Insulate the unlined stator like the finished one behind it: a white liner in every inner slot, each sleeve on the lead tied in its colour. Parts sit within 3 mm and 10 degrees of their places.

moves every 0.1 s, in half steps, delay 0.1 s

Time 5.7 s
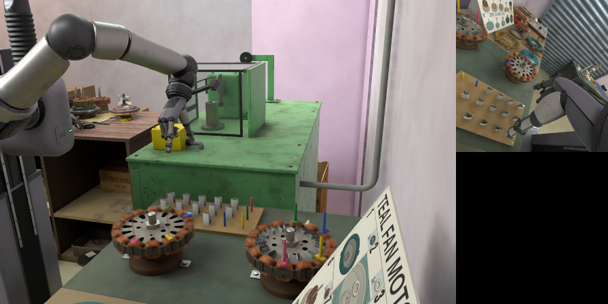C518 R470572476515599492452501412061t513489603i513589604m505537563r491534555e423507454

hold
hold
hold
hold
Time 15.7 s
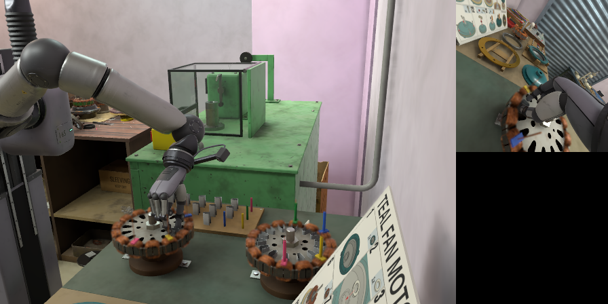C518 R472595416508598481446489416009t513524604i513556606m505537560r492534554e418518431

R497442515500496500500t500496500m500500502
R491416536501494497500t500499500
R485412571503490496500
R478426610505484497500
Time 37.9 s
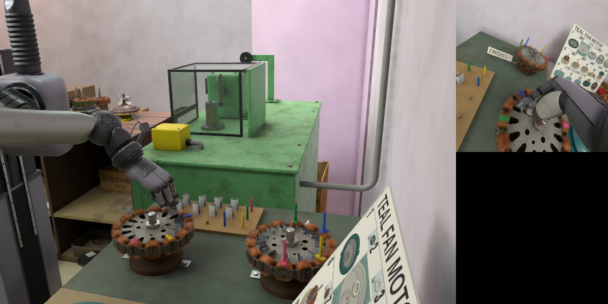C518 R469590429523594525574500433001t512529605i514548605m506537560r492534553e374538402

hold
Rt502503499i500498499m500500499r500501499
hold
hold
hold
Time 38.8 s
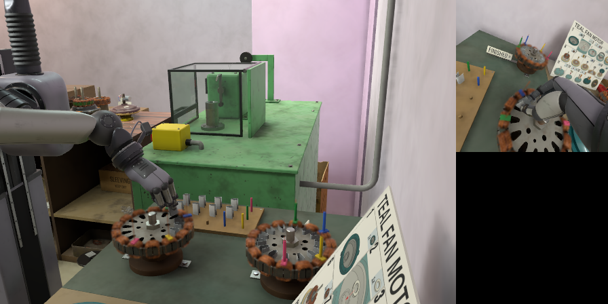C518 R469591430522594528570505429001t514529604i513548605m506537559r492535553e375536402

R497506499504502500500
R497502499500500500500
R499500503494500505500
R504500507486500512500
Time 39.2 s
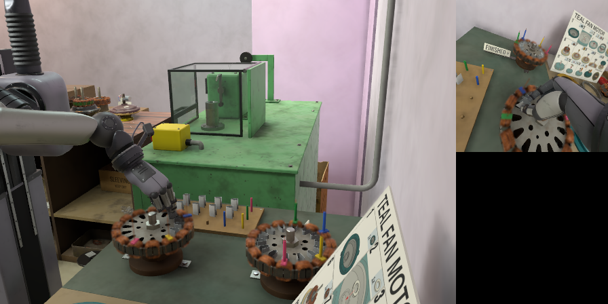C518 R468592430522593530569507428001t513529605i513548605m506537559r492535553e374537402

R507500510480500517500
R507500510479500520500
R506500508483500515500
R505500509488500511500
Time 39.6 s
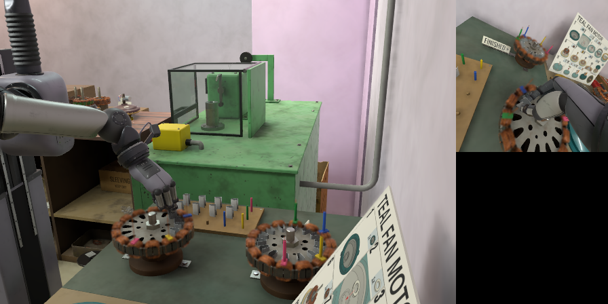C518 R469592430514597521568506427001t513529605i513548605m506537559r492535553e381529405

hold
hold
R501498502498500501500
hold
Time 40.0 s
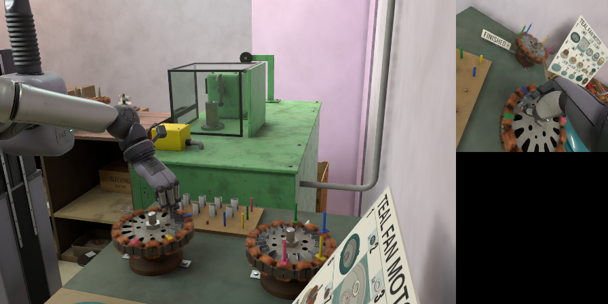C518 R469592431509598515568505427001t513529605i513548605m506537559r492535553e385526407

hold
hold
R498504501
R498508501
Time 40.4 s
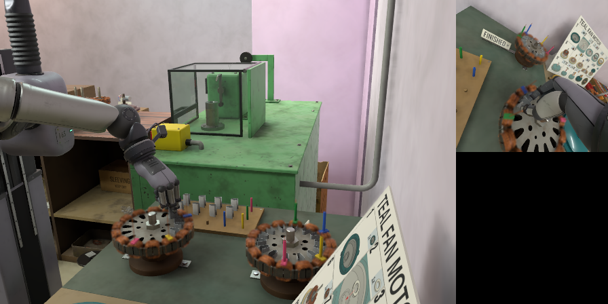C518 R469592431509598515568505427001t513529605i513548605m506537559r492535553e385525407

R499512503
R501512502
R501510502
hold
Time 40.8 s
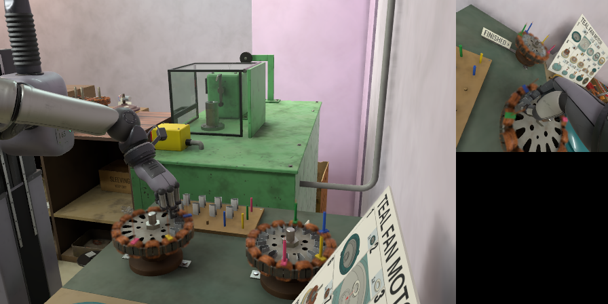C518 R469594431509598515568505427001t513529605i513548605m506537559r492535553e386526407

hold
hold
R499500503t500502499i500498500
Rt500501500i500499500
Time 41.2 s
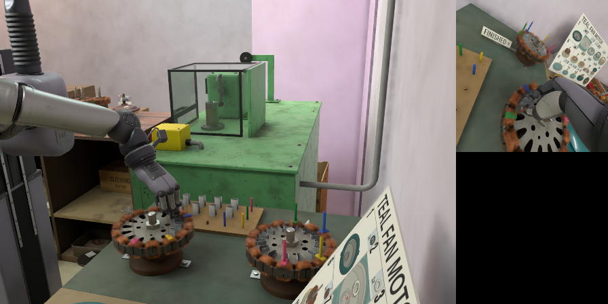C518 R469595431509598515568505427001t513529605i513548605m506537559r492535553e386526407

R499502503t500499500i500501500
Rt500497500i500502499
Rt500496500i500504500
R499496503t500495500i499505500
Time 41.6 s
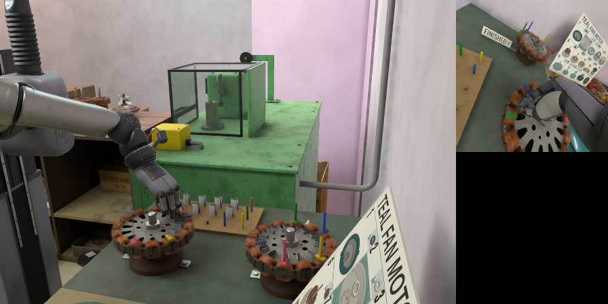C518 R469595431509598515568505427003t513527605i513549605m506537559r492535553e386526407

R499480503t500493500i499508501m500500502r500500501
R499456503r500499502
R501420506500506500500i500505500
R503394514500516500500m499500502r500499502
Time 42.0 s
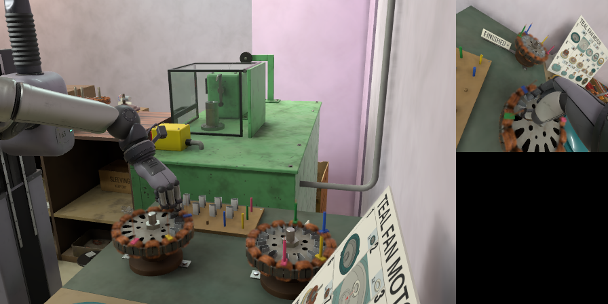C518 R469591431509598515568505427014t513521605i513557606m506537561r492534554e386525407

R509392545500536500500e531436538
R516414579497556499500r500500501e572416569
R522476608496574500500e617420600
R526536620495582498500
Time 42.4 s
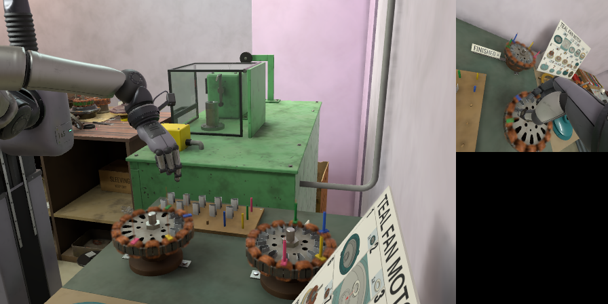C518 R472575441513599511544504410015t513520605i513558605m505537562r492534555e394512417

R525580618495586498500
R523596610496584497500
R519594598496574497500
R516588584496562497500
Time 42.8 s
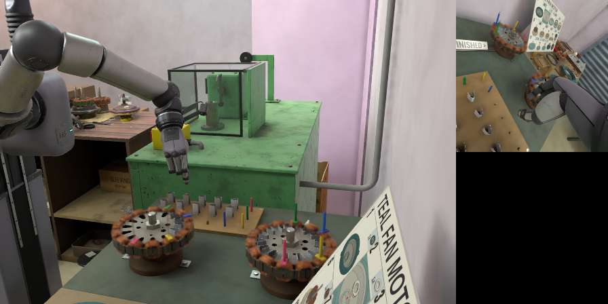C518 R476587458516599502502502400015t513520605i513558605m505537562r492534555e414510434

R511580564497546499500
R506570542497534499500
R503554523500520500500
R500536509
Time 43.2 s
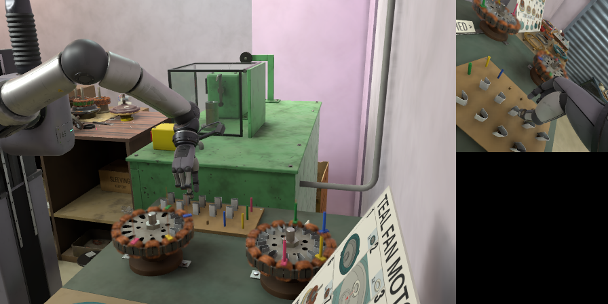C518 R478601468516599495474500403015t513520605i513558605m505537562r492534555e428519449

R499520503500504500500
R498510501
hold
hold
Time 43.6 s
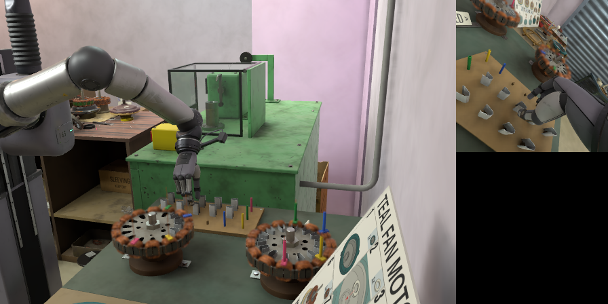C518 R478605469516599495471500404015t513520605i513558605m505537562r492534555e431523451

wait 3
R499510503t500506500i500496500
R499518503
R499522503t500506500i500496500
R500516500t500505500i500495500
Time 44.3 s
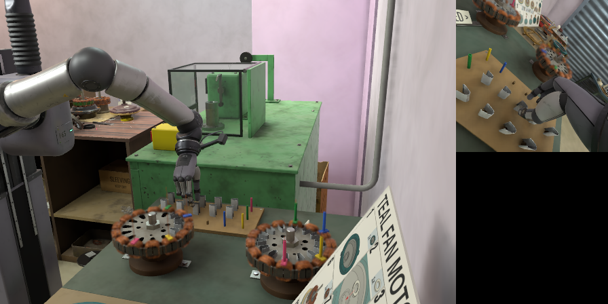C518 R478607469516599495471500404009t513525605i513555605m505537562r492534555e431524452

R500508500t500505500i500495500
Rt500505500i500495500
Rt500505500i500495500
Rt500505500i501495500
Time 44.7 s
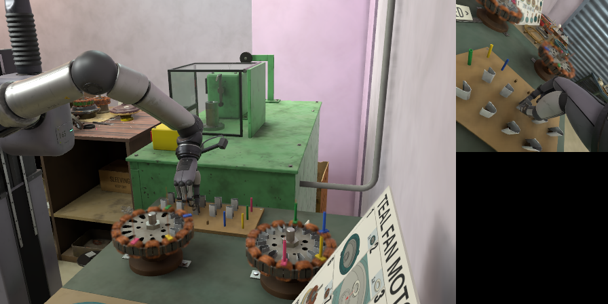C518 R478609469516599495471500404002t513529605i513551605m505537562r492534555e432525452

Rt500503499i500497499
R499496503499498498500t500503498m500500498r500500498
R498478501
R497452499499492498500m500500497
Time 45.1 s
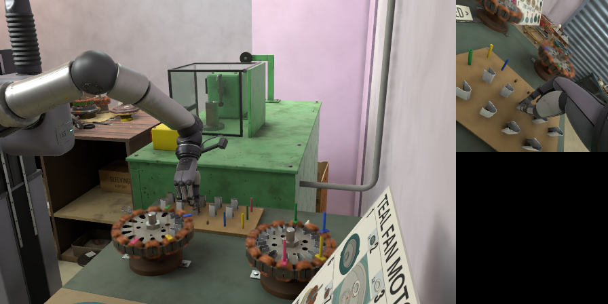C518 R478609469516599495472500404001t513530605i513550606m505537562r492534555e432525452

R492418484501472497500
R484392465500448496500
R477382438500424491500
R468386415501406488500
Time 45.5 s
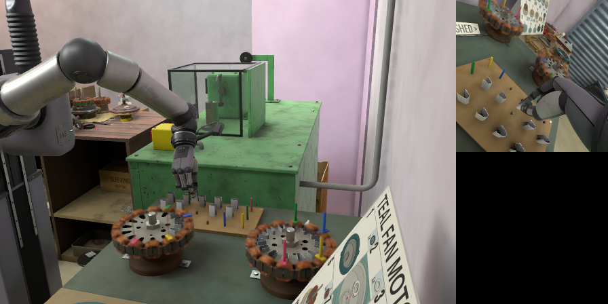C518 R477597466519598497485500401001t513530604i513550605m505537559r492534554e426516447

R461398399503394489500
R459412390505388488500
R459432390506392490500r500501499
R460450392506398490500e307650366
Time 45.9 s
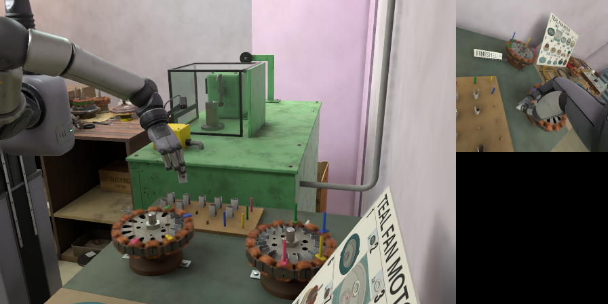C518 R472579450522597512543501410001t513530604i513550605m505537559r492534554e398509421

R468488411504408491500e351692403
R476536431505416493500e398696442
R486572455504430495500
R493584479504446498500
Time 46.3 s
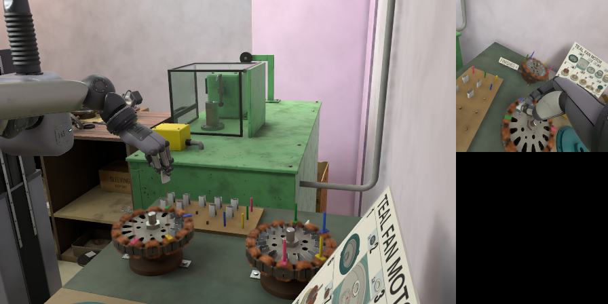C518 R466575434517595527585500447001t513530604i513550605m505537559r492535553e370537402

R498570496503466496500
R500550504502482499500
R501532506500492500500
R502516504
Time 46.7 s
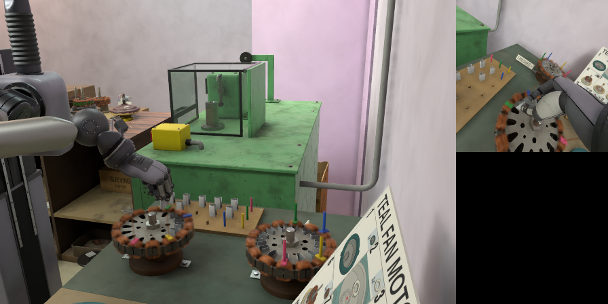C518 R465588432510594533596500470001t513530604i513550605m505537559r492535553e366549401

R502508504
hold
hold
hold
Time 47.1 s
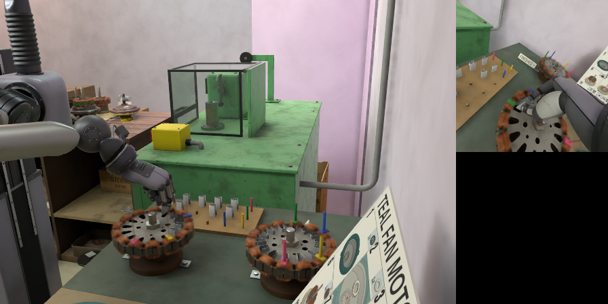C518 R465590432510594533596500471001t513530604i513550605m505537559r492535553e367548401

hold
R494502505496508488500
R488504508493514481500e468550503
R488506508494514480500e471542504
R494506505499508489500e481522503
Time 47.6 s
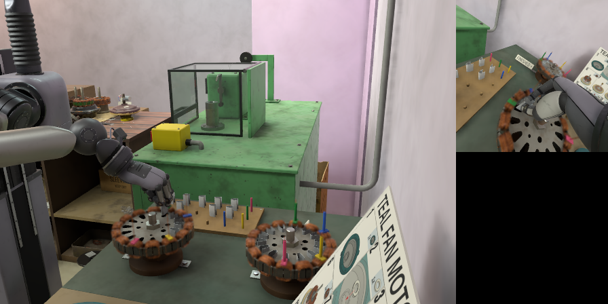C518 R464591433519594529594492466001t513530604i513550605m505537559r492535553e363554401

R499506503504504495500e489510501
R501506502505500497500
R500504500
R499502498500500500500
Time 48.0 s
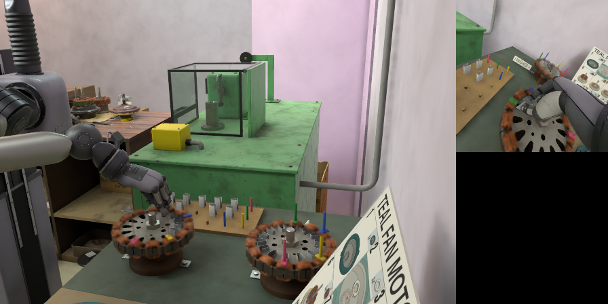C518 R464592433522593531593490464001t513530604i513550605m505537559r492535553e362555401

R501500502492500502500
R501502506482500505500
R501502511475500508500
R502502512473500509500
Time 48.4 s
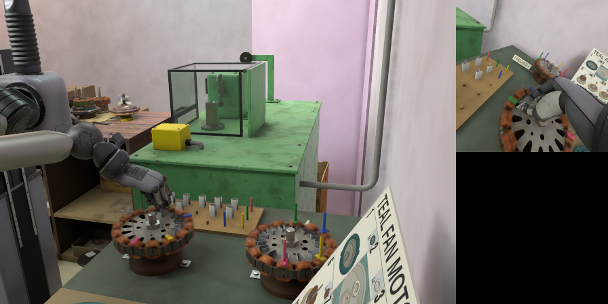C518 R464592433520595524593489465001t513530604i513550605m505537559r492535553e364552401

R504500512477500507500
R503500510482500505500
hold
hold
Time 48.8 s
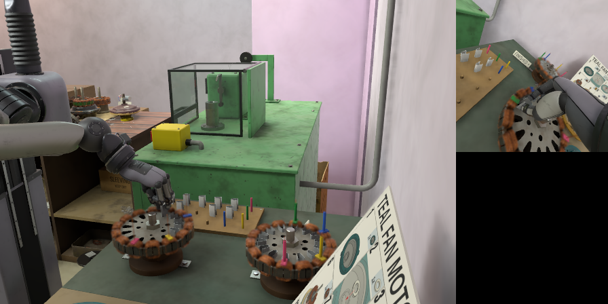C518 R464592434516598513594489466001t513530604i513550605m505537559r492535553e368546401

hold
R501500502
R501504502
R501508502
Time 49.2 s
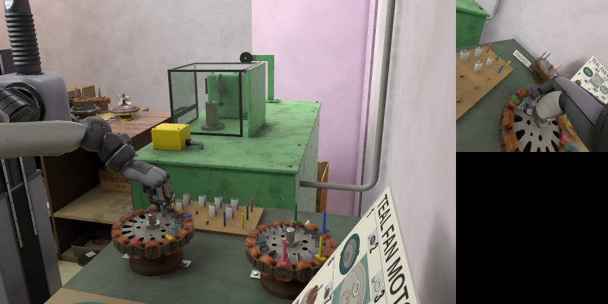C518 R464593434516598513593489466001t513530604i513550605m505537559r492535553e369546401

R499512503
R499512503
hold
hold
